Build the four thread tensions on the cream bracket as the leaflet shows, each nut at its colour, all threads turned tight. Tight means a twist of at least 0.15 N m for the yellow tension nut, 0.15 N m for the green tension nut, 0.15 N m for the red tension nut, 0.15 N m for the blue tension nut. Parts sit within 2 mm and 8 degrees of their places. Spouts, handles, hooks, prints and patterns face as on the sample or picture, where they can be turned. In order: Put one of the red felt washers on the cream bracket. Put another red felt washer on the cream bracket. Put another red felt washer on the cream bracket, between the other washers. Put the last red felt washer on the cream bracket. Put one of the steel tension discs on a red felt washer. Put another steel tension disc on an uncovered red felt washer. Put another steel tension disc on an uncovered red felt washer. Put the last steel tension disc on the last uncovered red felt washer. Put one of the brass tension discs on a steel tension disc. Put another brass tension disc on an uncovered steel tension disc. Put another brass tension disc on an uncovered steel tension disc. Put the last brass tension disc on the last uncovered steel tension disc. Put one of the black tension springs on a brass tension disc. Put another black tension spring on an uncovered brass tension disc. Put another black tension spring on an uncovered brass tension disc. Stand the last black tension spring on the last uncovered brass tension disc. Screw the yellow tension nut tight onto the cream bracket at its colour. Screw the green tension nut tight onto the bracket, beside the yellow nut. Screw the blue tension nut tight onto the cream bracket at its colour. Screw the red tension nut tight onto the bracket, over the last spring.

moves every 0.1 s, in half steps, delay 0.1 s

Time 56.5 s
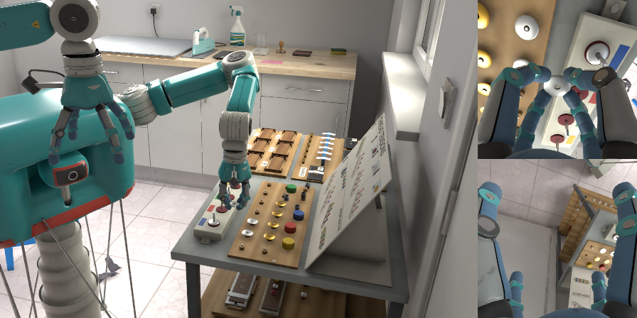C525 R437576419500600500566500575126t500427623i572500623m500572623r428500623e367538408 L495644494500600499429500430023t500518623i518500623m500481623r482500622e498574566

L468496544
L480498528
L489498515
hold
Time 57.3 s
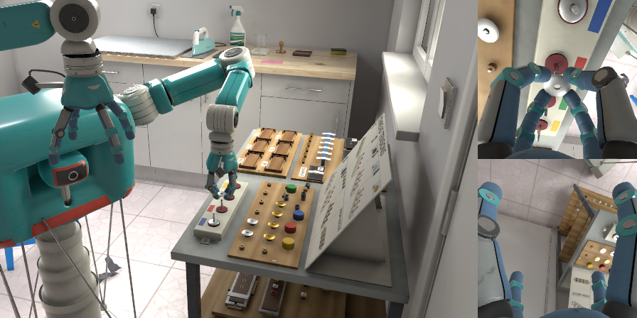C525 R437576419500600500566500575126t500427623i572500623m500572623r428500623e367538409 L489645503500600500429500430023t500518623i518500623m500481623r482500622e496574572

L499516501
L499516501
L499518501
L499520501
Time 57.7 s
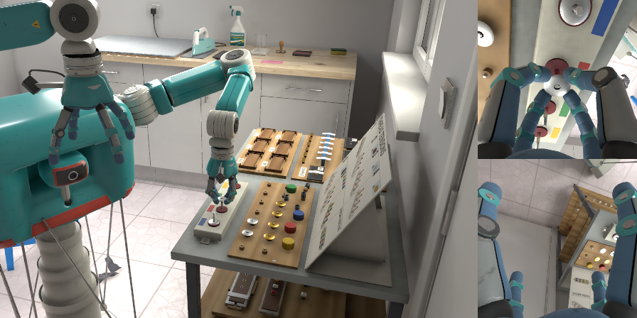C525 R437576419500600500566500575126t500427623i572500623m500572623r428500623e367538409 L489649503500600500429500430023t500518623i518500623m500481623r482500622e497576571

L499522501e502502491
L499522501
L500512500
L499502501
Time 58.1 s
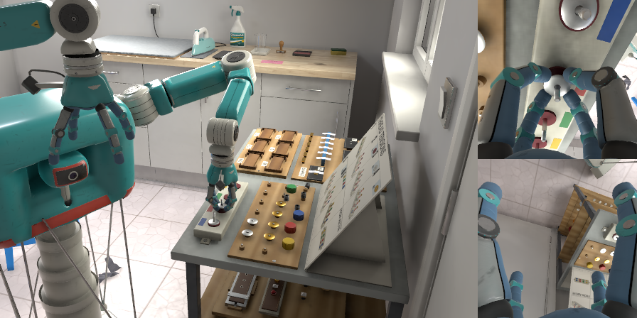C525 R437576419500600500566500575126t500427623i572500623m500572623r428500623e367538409 L489654503500600500429500430023t500518623i518500623m500481623r482500622e498577570

hold
Li497500499m500506497r503500499
Lt500498499i498500499m500504498
Lt500499500i499500500m500501500r501500500
L500496500t500501500i501500500m500499500r499500500
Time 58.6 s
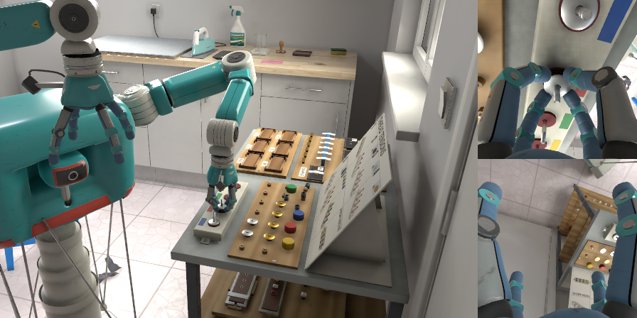C525 R437576419500600500566500575126t500427623i572500623m500572623r428500623e367538409 L489654503500600500429500430023t500518623i518500623m500482623r481500623e498577570

L500490500t500502500i502500500m500498500r498500500
L499482501t500503500i504500500m500496500r496500500
L499470501t500504500i505500500m500495500r495500500
L501460496t500506500i505500500m500495500
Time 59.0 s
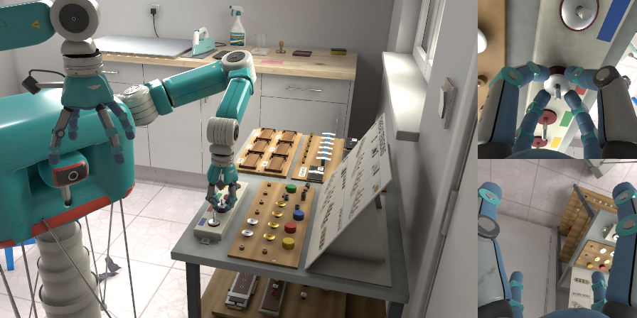C525 R437576419500600500566500575126t500427623i572500623m500572623r428500623e367538409 L489652503500600500429500430028t500520623i521500623m500479623r479500623e497576571

L516454477i504500500m500496500r497500500
L530456457r498500500
L542480441
L549508431
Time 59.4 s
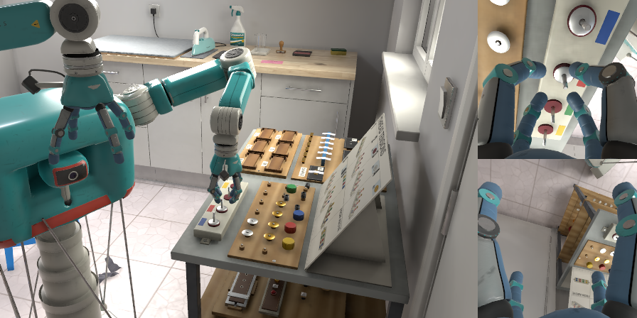C525 R437576419500600500566500575126t500427623i572500623m500572623r428500623e367538408 L494643496500600500429500430037t500526623i525500623m500475623r475500623e498574564

L552524428e515514424
L548530433
L534542450
L520552472
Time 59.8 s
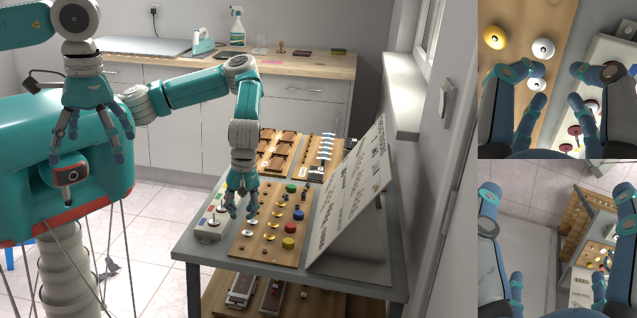C525 R437576419500600500566500575126t500427623i572500623m500572623r428500623e367538409 L504649481499600500429500430038t500526623i525500623m500474623r475500623e501579549

L509544490
L503528497
L499514501
hold
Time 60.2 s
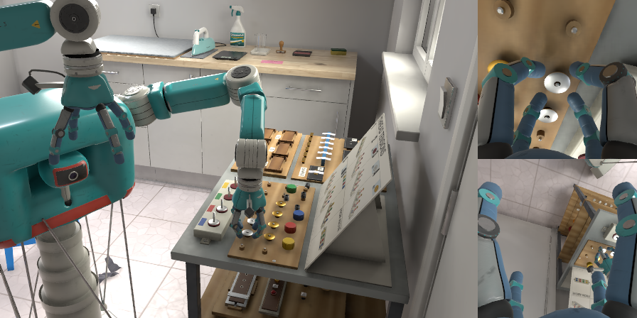C525 R437576419500600500566500575126t500427623i572500623m500572623r428500623e367538409 L507658478500600500429500430038t500526623i525500623m500474623r475500623e502583547

hold
hold
Lt500495500i496500500m500505500r504500500
hold
Lt500495500i496500500m500505500r504500500
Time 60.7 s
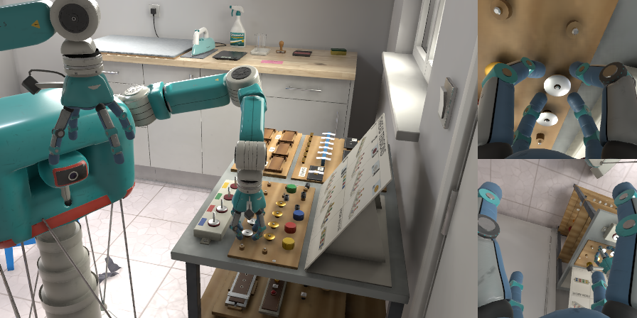C525 R437576419500600500566500575126t500427623i572500623m500572623r428500623e367538408 L507658478500600500429500430034t500524623i524500623m500476623r476500623e502583547

Lt500495500i496500500m500505500r504500500
Li496500500m500505500r504500500
L499494501t500499499i498500499m500502499r502500499
L499486501t500497498i495500498m500506497r505500498
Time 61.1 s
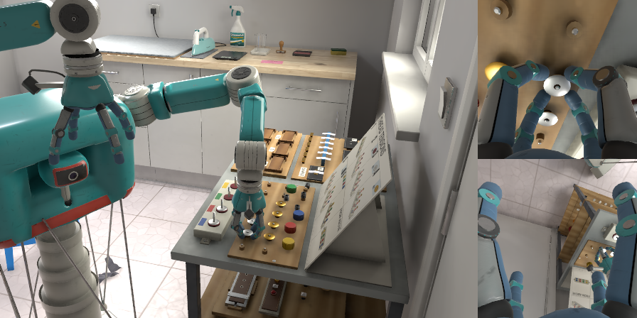C525 R437576419500600500566500575126t500427623i572500623m500572623r428500623e367538408 L507658478500600500429500430024t500519623i520500623m500481624r480500623e502583547

L499478501
L499464501t500496499m500505499
L496454507m500504499
L487448532
